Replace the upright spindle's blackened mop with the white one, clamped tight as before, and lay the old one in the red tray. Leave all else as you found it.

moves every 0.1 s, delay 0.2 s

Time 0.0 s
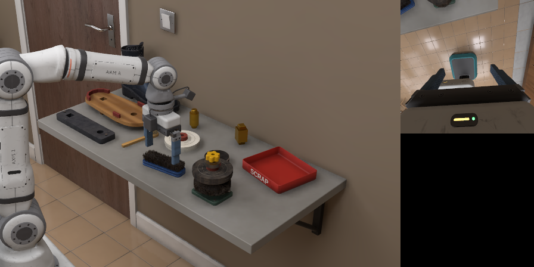C530 R475723618500600500564500423110e392649579

hold
B503500501
B511500504
B521500508
B531500513
B539501518
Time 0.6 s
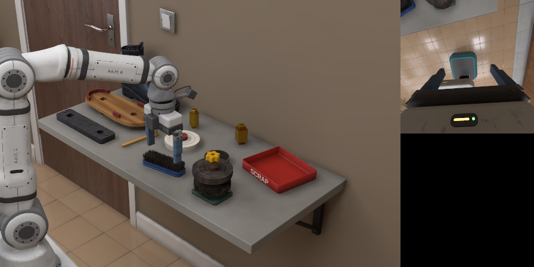C530 R477723620500600500564500423110e394649580

B545501522
B549501524
B549502524
R500500501 B547502524
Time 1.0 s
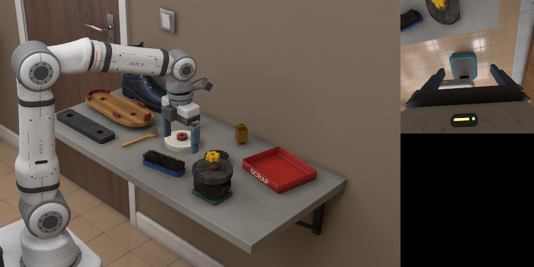C530 R488723634500600500566500425110e405649590

B542502522
B535503516
R500500499 B525503512
B514503505
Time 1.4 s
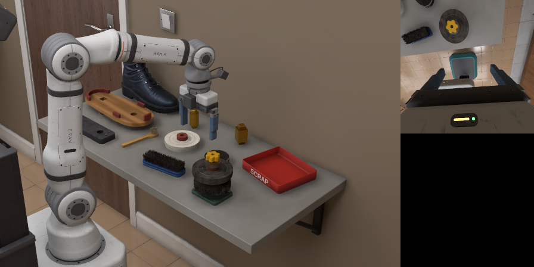C530 R500723652500600500570500429110e420649604

hold
hold
hold
hold
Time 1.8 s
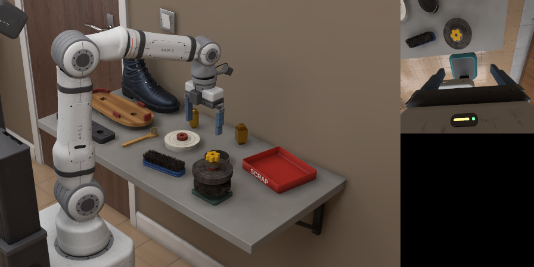C530 R502723657500600500572500430110e425649610

R501502502500507500500 B500500500
R501505504500516500491
R503510508500528500500
R504514510500538500485
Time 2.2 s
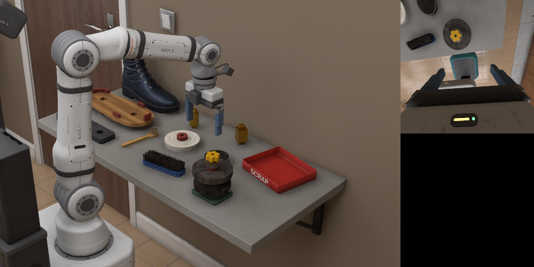C530 R502723658500600500566500425110e425649610

R504516512500543500500
R504516513500545500493
R504516513500547500500
R505516513500547500493
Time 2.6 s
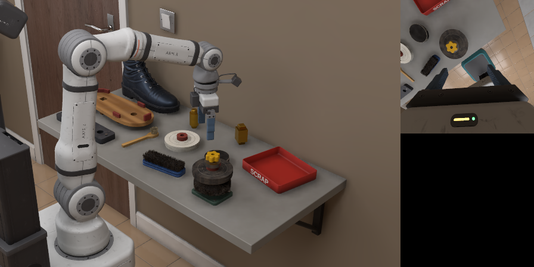C530 R504729662500600500517500401091e428649612

R505517513500547500500
R505516513500547499494
R504516513500547499500
R504516513501547500493
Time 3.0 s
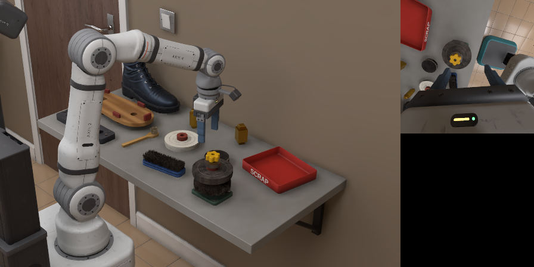C530 R506737668500600500450499414077e434650616

R505517513501547500500
R505516512500547500494
R504515512500545499500
R504514511500541499500
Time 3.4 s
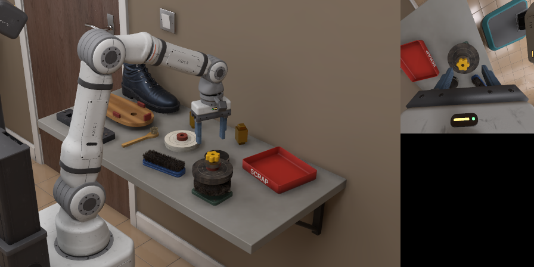C530 R508744673500600500406500466064e439652621

R503511508500531500500
R502507506500520500500
R501503503501510500500
R500500501501503500497
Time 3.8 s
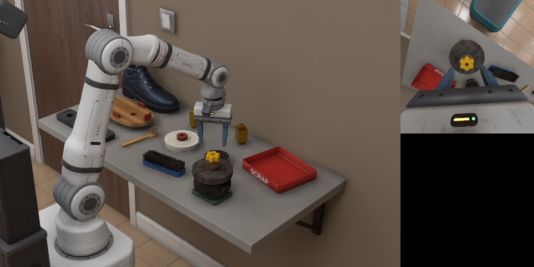C530 R509749678500600499402500518062e443653625

hold
hold
hold
hold
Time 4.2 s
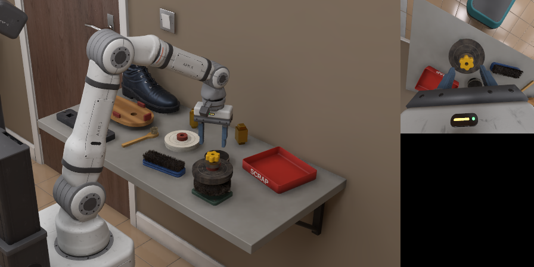C530 R510749678500600500403500523059e443653625

R500508499
R500517499
R500524499
R500526500
R500522500
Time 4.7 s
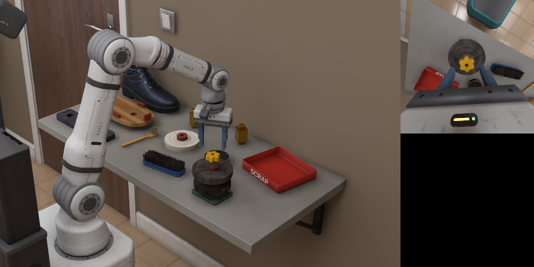C530 R510753678500600500403500523059e445654626

R500515500
R500507500
hold
hold
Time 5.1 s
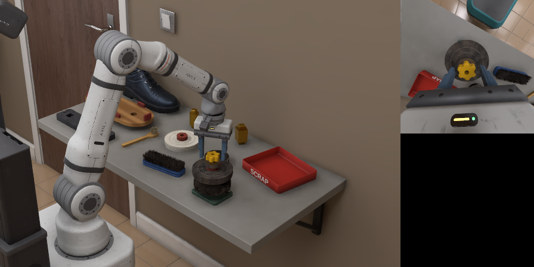C530 R510762678500600500403500523059e448655629

R500499499500500499473
hold
hold
hold
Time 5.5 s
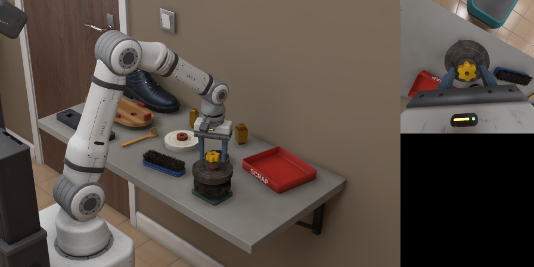C530 R510762678501600500403500523056e448655629

hold
hold
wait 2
R499500501499477501490
R499500501499455501500
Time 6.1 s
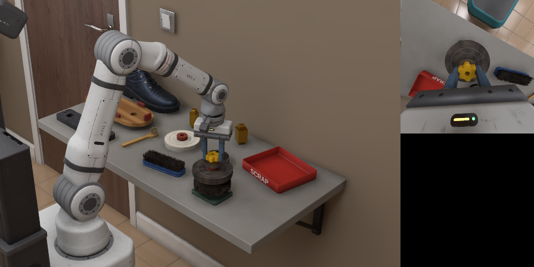C530 R510762678501600500403501523040e448655629

R499500501500445501500
R499500501500444501500
R499500501500443501500
R499500501499443501500
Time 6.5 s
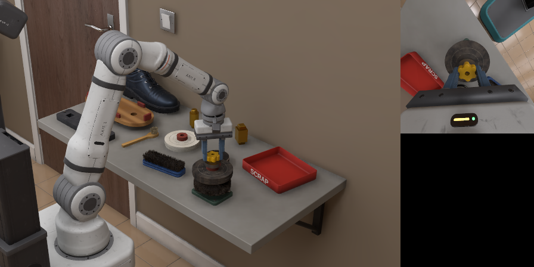C530 R510762678500600500404500472040e448655629

R499500501499443500500
R499500500499443500500
R499500500499444500500
R499500500499444500500
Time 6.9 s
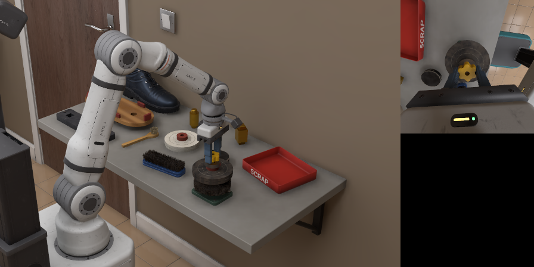C530 R510762678500600500456501410040e448655629

R499500500499443500500
R499500500499443500500
R499500500499443500500
R499500500499443500500
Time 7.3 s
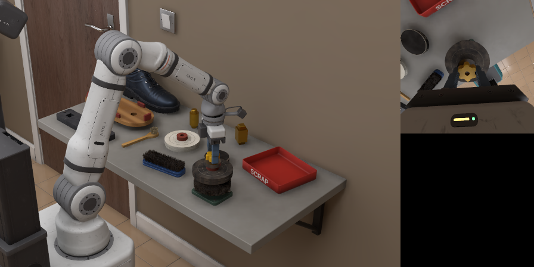C530 R510762678500600501536501407040e448655629

R499500500499444500500
R499500500499444499500
R499500500499443499500
R499500500499443499500
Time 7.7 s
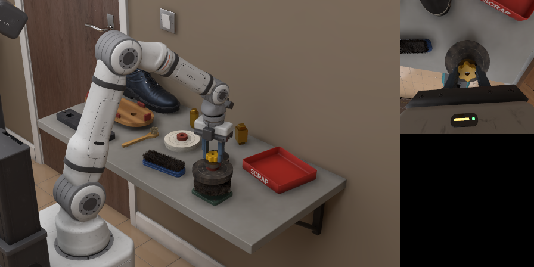C530 R510762678500600501593501463040e448655629

R499500500499443499500
R499500500500443499500
R499500500500444499500
R499500500500444499500
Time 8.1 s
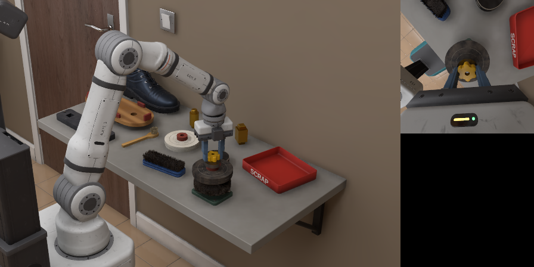C530 R510762678499600500590500543040e448655629

R499500500500443500500
R499500500500443500500
R499500501500443500500
R499500501500447500500
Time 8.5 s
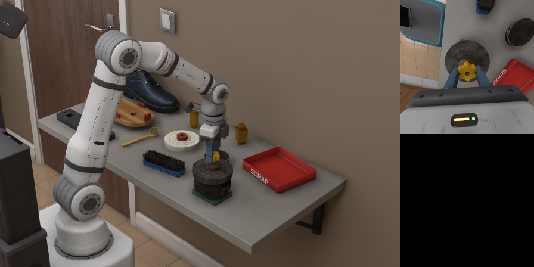C530 R510762678500600500530500595040e448655629

R499500501500466500500
hold
hold
hold
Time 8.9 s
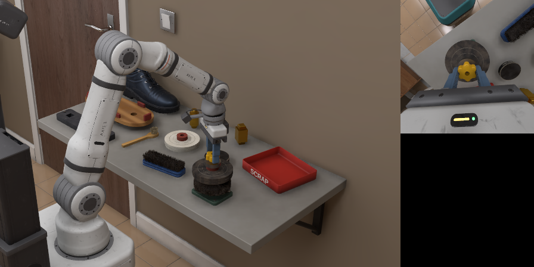C530 R510762678500600500462500593040e448655629

R500500500
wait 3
R500500500500500500512
hold
hold
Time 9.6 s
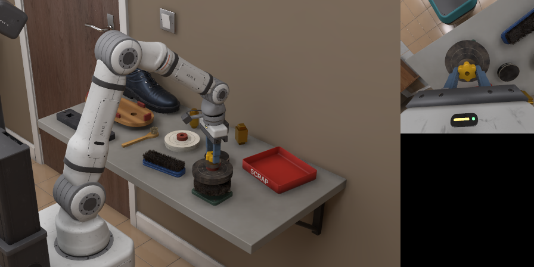C530 R510762678500600500461500592040e448655629

hold
R500500500500508500500
R499500500500528500500
R499500500500546500500
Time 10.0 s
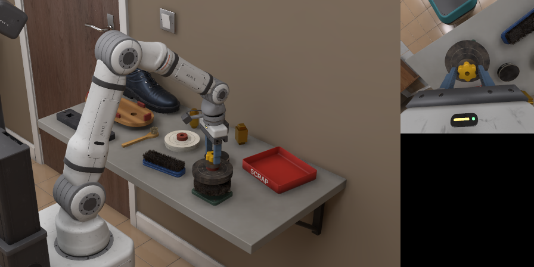C530 R510762678500600500462500592052e448655629

R500500500500554499500
R500500500500555499500
R500499500500554500500
R500499500500554500500
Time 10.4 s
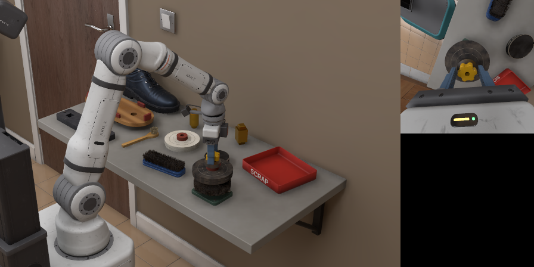C530 R510762678500600500527500596052e448655629

R500500500500555500500
R500500500500555500500
R500500500500555500500
R500500500500555500500
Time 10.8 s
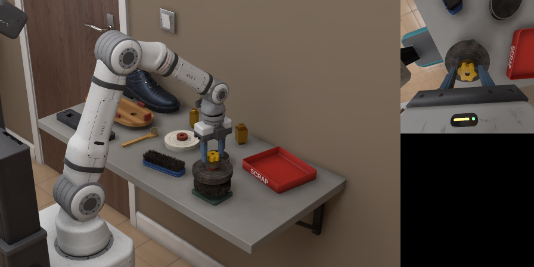C530 R510762678500600500588500548052e448655629

R500500500500554499500
R500500500500554499500
R500500500500555500500
R500500500501555500500
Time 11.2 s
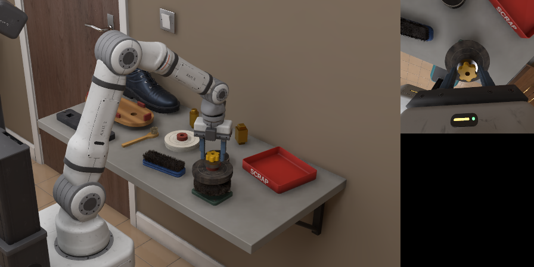C530 R510762678500600500595499470052e448655629

R500500500501555500500
R499499500500555500500
R500499500500554500500
R500500500500554500500
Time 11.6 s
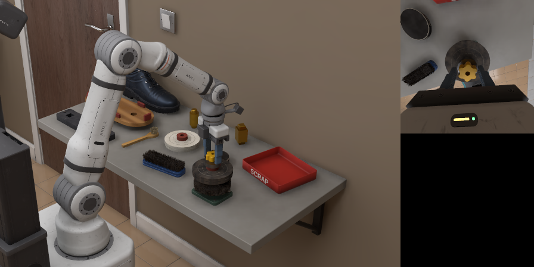C530 R510762678500600500544500410052e448655629

R500500499500555500500
R500500500500555500500
R500500500500554500500
R500500500500554500500
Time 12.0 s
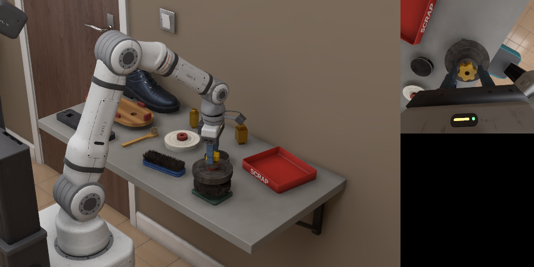C530 R510762678500600500465500406052e448655629

R500500500500555499500
R500499500500555499500
R499499500500555500500
R500500500501546500500
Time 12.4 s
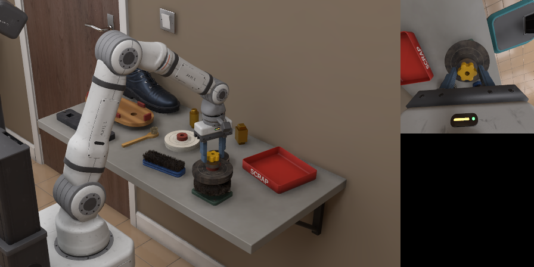C530 R510762678500600500408500460052e448655629

R500500500500525500500
R500500500500508500500
hold
R500500500500500500481
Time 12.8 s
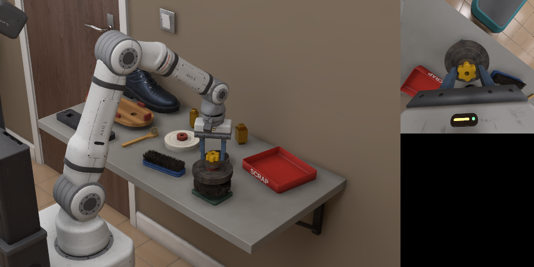C530 R510762678500600500401500511052e448655629

hold
hold
hold
hold
hold
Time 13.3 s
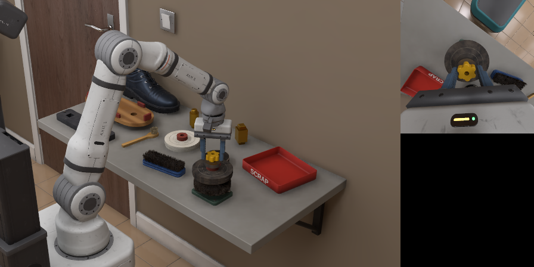C530 R510762678500600500401500512042e448655629

R499500500500491500500
R499500500500471500500
R499500500500454500490
R499500500500446500500
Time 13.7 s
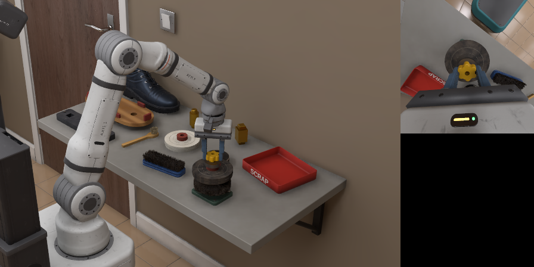C530 R510762678500600500400500507040e448655629

R499500500500445500500
R499500500500445500500
R499500500500445500500
R500500500500445500500
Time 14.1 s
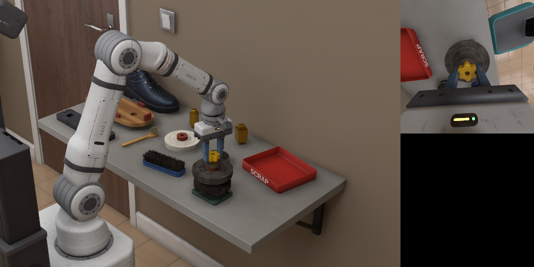C530 R510762678500600500421500438039e448655629

R500500500500446500500
R500500500500446500500
R500500500499445500500
R500500500499445500500
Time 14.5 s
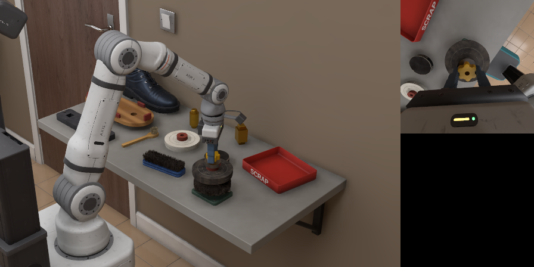C530 R510762678500600500490500401039e448655629

R500500501499445500500
R500500501499445500500
R500500501499445500500
R499500501499446500500
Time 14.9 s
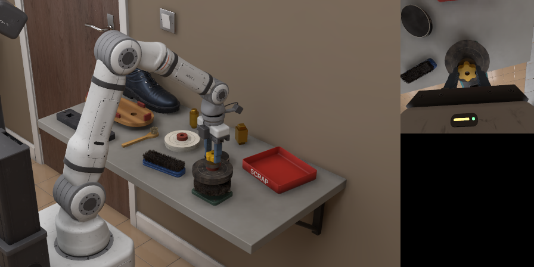C530 R510762678500600500565500424039e448655629

R499499501499446500500
R499499501499445500500
R499499501499445500500
R499499501499445500500
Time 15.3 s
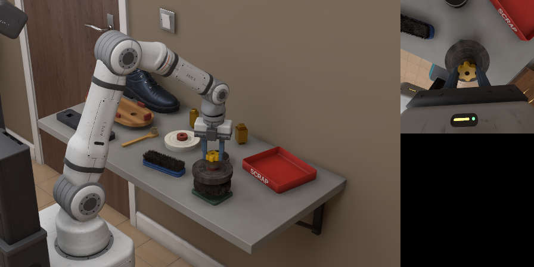C530 R510762678500600500600500493039e448655629

R499499501499445500500
R499499501499445500500
R499499501500445500500
R499499501500445500500
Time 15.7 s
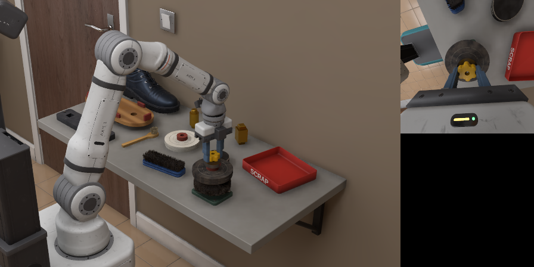C530 R510762678500600500574500568039e448655629

R499500501500445500500
R498500501500445500500
R498500500500454500500
R498500500500474500500
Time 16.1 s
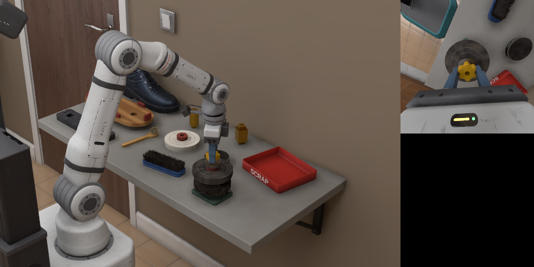C530 R510762678500600500502500600039e448655629

hold
hold
R500500500500500500500
hold
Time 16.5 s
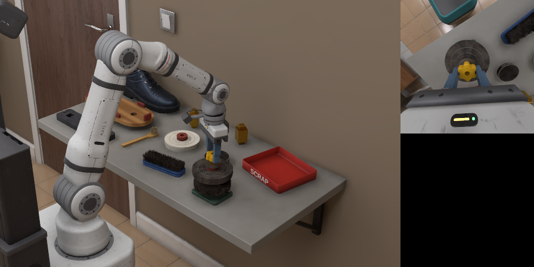C530 R510762678500600500460500592039e448655629

hold
hold
R499500500500500500513
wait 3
R501499500500501500500
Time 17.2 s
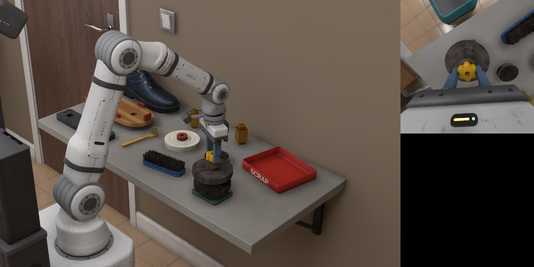C530 R510762678500600500459500591045e448655629

R500499500500515500500
R499500500500536499500
R499500500500550499500
R500500500500554500500
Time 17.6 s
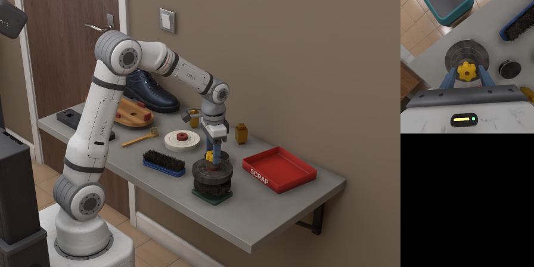C530 R510762678500600500474500597052e448655629

R500500500500555500500
R500500500500555500500
R500500500500554500500
R500500500500554500500
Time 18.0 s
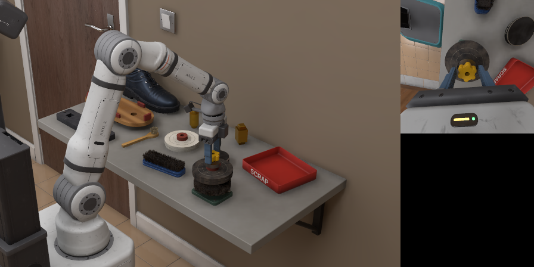C530 R510762678500600500551500586052e448655629

R500500500500555500500
R500499500500555500500
R500499500500555500500
R500500500500554500500
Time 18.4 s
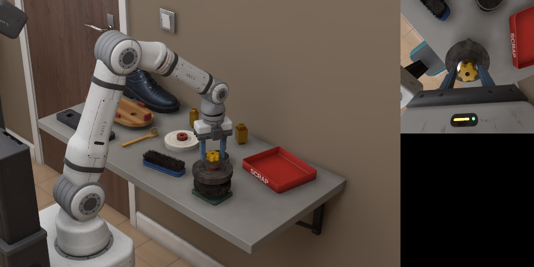C530 R510762678500600500597500523052e448655629

R500500500500554500500
R500500499500555500500
R500500500500555499500
R500500500500555499500
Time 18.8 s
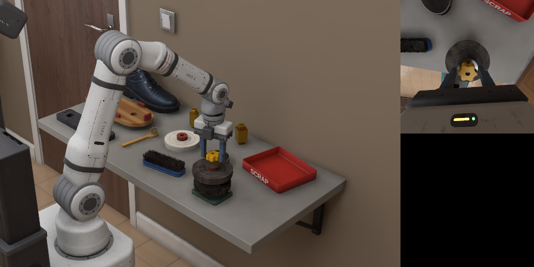C530 R510762678500600500584500446052e448655629

R499500500500554500500
R500500500501554500500
R500500500501555500500
R500499500500555500500
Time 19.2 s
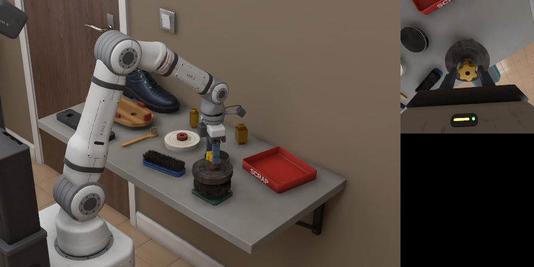C530 R510762678500600500520500402052e448655629

R500499500500555500500
R500500500500554500500
R500500500500554500500
R500500500500555500500
